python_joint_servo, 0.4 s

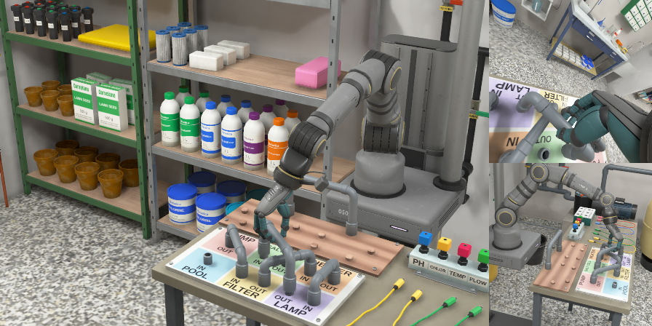R joints -19 30 -23 82 -7 50 42, 577 -14 973, -15 11 -98, 77 -60 -19, 14, tips 14 24 105, 19 50 105, 4 51 105. Torso joints 514. Base. Camera 1722 659 1752, -76 -50 -42, -55 84 0
arm.servo_j([-0.329, 0.517, -0.396, 1.424, -0.122, 0.881, 0.736])
arm.gripper.move(0.014)
arm.move_thumb(0.014, 0.024, 0.105)
arm.move_index(0.019, 0.050, 0.105)
arm.move_middle(0.004, 0.051, 0.105)
torso.move(0.514)
base.move(0.000, 0.000, 0.000)

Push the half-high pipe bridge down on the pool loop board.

arm.servo_j([-0.329, 0.534, -0.395, 1.445, -0.122, 0.846, 0.744])
arm.gripper.move(0.000)
arm.move_thumb(0.015, 0.041, 0.099)
arm.move_index(0.017, 0.039, 0.101)
arm.move_middle(0.003, 0.046, 0.103)
